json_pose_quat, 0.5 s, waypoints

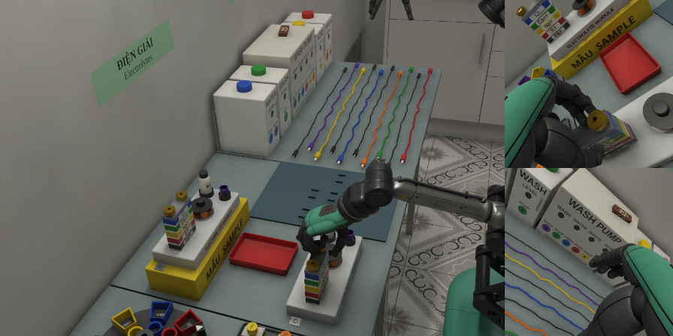R 518 -295 340, 0 0 -100, 100 0 0, 96, tips 15 -12 123, 21 106 124, 4 106 125, -13 107 122, -28 104 102. L 508 594 150, 0 0 -100, -100 2 0, 32, tips 13 -26 124, 23 -77 126, 6 -70 125, -10 -40 66, -22 -39 60. Base. Camera 292 1411 929, 34 -76 -56, -93 -35 -8
{"right": {"position": [0.518, -0.295, 0.340], "rotation": [0.000, 0.707, 0.707, -0.001], "gripper": 0.096, "thumb": [0.015, -0.012, 0.123], "index": [0.021, 0.106, 0.124], "middle": [0.004, 0.106, 0.125], "ring": [-0.013, 0.107, 0.122], "little": [-0.028, 0.104, 0.102]}, "left": {"position": [0.508, 0.594, 0.150], "rotation": [0.001, -0.701, 0.713, -0.001], "gripper": 0.032, "thumb": [0.013, -0.026, 0.124], "index": [0.023, -0.077, 0.126], "middle": [0.006, -0.070, 0.125], "ring": [-0.010, -0.040, 0.066], "little": [-0.022, -0.039, 0.060]}, "base": [0.000, 0.000, 0.000]}

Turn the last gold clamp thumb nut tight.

{"right": {"position": [0.518, -0.297, 0.339], "rotation": [0.000, 0.707, 0.707, 0.000]}, "left": {"position": [0.538, 0.574, 0.151], "rotation": [-0.001, -0.699, 0.715, 0.000], "gripper": 0.030, "thumb": [0.015, -0.023, 0.125], "index": [0.023, -0.070, 0.125], "middle": [0.006, -0.068, 0.125], "ring": [-0.010, -0.040, 0.065], "little": [-0.021, -0.039, 0.060]}, "base": [0.000, -0.001, 0.000]}
